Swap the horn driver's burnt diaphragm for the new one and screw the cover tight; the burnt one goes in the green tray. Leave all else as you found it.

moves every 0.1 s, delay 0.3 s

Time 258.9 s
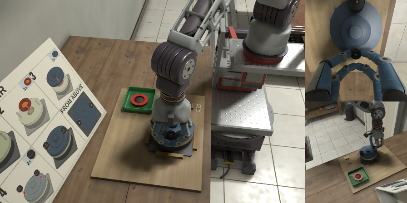C541 R508654390500600500599500484018t518483645i518517646m482505642r482495642e560546453

R495499506500550500500
R497499504501536500500
R498499502501520500500
R499500501
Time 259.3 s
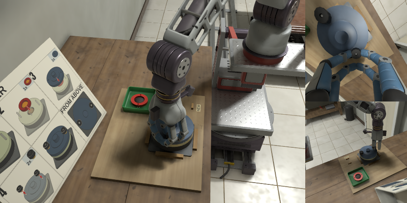C541 R505654392500600500560500420017t516484645i518517646m482505641r482495641e559546453

hold
hold
R497499501500508501500
R497499502500516501500
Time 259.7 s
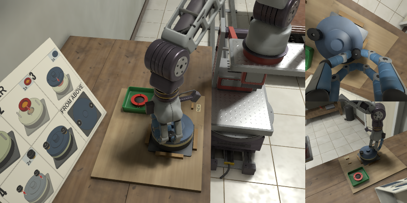C541 R505654393501600501531500405016t518484645i518516646m482505641r482495641e559546454

R497499502500519500500
R496499502500517500500
R496499501500511501500
hold
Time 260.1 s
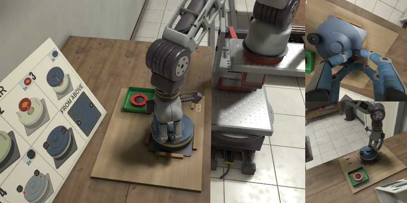C541 R505654393500600501520500402015t519485645i518516646m482505641r482495641e559545454

hold
hold
Rt500516493i499475488m500483490r500517490
Rt500499500i500499500m500499500r500501500
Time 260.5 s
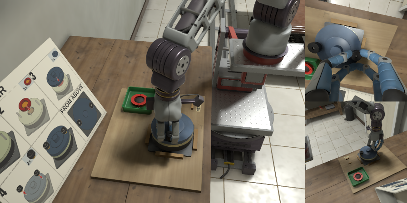C541 R506654394500600501505501400015t518485645i518516646m482505641r482495641e559545454

Ri500500501m500501500r500499500
Ri500500499
Rt500500499i500499499m500500499
Rr500500499
Rt500496500i500502499m500504500r500496500
Rt500493501i500503500m500511503r500489503
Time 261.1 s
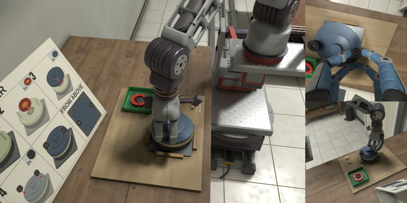C541 R504654394500600500504500400021t518482645i518520647m482507642r482493642e559545455

R500497500i500504500m500513504r500487504
R500493500t500497501i500502500m500511503r500489503
R500488500t500500501i500501500m500507502r500493502
R500485500m500504501r500496501
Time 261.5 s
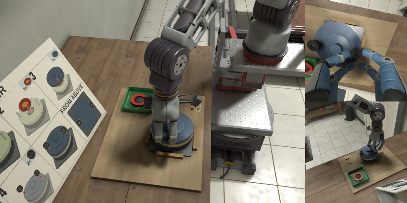C541 R504654394500600500504500400029t518477645i518522646m482513643r482487643e559545455

R500486500m500503501r500497501
R500490500
R500495500
hold
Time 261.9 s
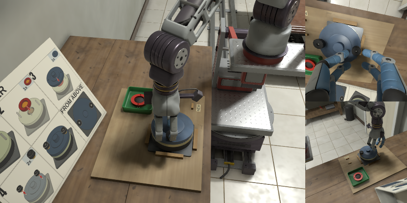C541 R504649394500600500504500400031t518476647i518523646m482522646r482478646e560544456

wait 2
R502495503t500497500i500504500m500504500r500496500
R505489507t500493500i500508500m500508500r500492500
R511478514499502500500t500490500i500510500m500511500r500489500
R516471520498506501500t500489500i500511500m500512500r500488500
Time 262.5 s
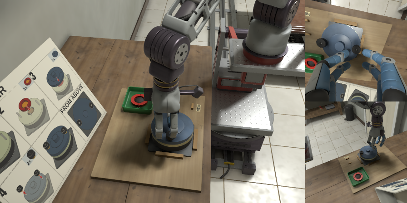C541 R504647394500600500504500400031t518476647i518523646m482523646r482477646e560543456

R523468529494517504500t500489500i500512500m500512500r500488500
R528471536491527506500t500489500i500512500m500512500r500488500
R531472540488534506500t501489500i500512500m500511500r500489500
R532474540486537505500i500508500
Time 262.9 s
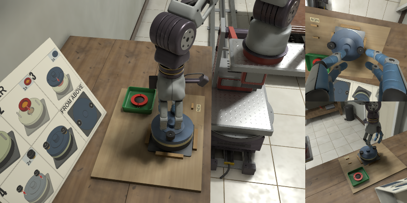C541 R508639399499600499501499400050t518466647i518533646m482533647r482467646e565536462

R532475541484537504500
R532476540483536503500t500499500
R528478536484532502500
R524482531486527500500
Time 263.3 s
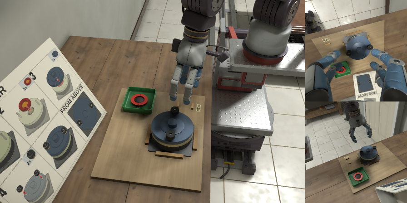C541 R520628414487598486459481411077t519453647i518546646m482546647r482454646e583520483

R517487522490519499500
R511492514493512499500
R505496506497506500500
hold
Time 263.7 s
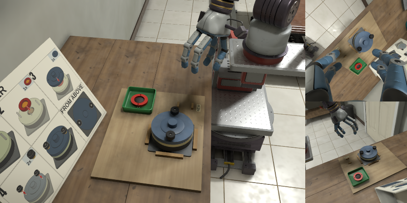C541 R532619428474592472426462445079t519452647i518547646m482547647r482453646e603513505

hold
hold
hold
hold
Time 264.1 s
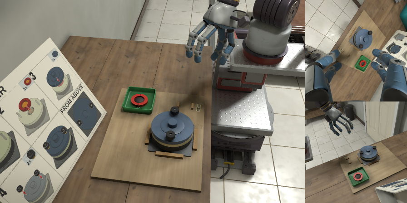C541 R535617432471591469420459456079t519452647i518547646m482547647r482453646e608513511

hold
hold
hold
hold
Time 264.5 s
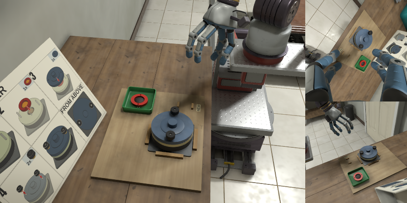C541 R535617432471591470420459456079t519452647i518547646m482547647r482453646e608513511

hold
hold
hold
hold
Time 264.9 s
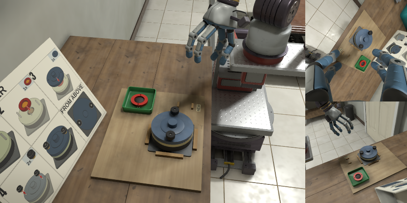C541 R535617432471591470420459456079t519452647i518547646m482547647r482453646e608513511

done
